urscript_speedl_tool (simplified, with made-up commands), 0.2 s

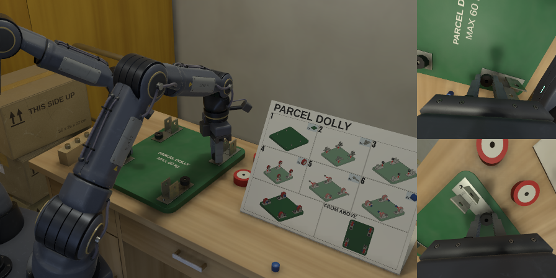R 12 754 1215, 0 100 0, 34 0 -94, 25. L -253 753 1236, 0 100 0, -43 0 -90, 27. Base. Camera 1550, -1 50 87, 100 2 0

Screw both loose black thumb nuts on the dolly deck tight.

right: speedl(in_tool([-0.002, 0.000, 0.000, -0.02, -0.03, 1.47]), a=5)
right: rq_move(206)
left: speedl(in_tool([0.000, 0.000, 0.000, 0.00, 0.00, 1.47]), a=5)
left: rq_move(207)
set_base([0.000, 0.000, 0.00])
